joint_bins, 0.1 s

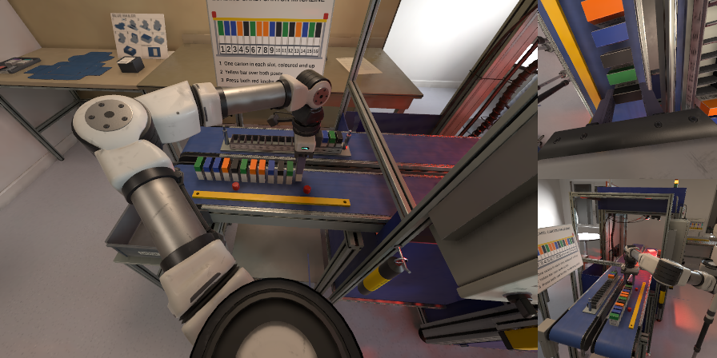R joints -51 110 88 111 70 86 -150, 690 -48 968, -1 1 -100, 100 1 -1, 43. Torso joints 604. Base. Camera 248 7 1393, 66 5 -75, 8 -100 0

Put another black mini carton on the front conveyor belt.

128 127 129 129 129 127 127 86 128 128 128 128
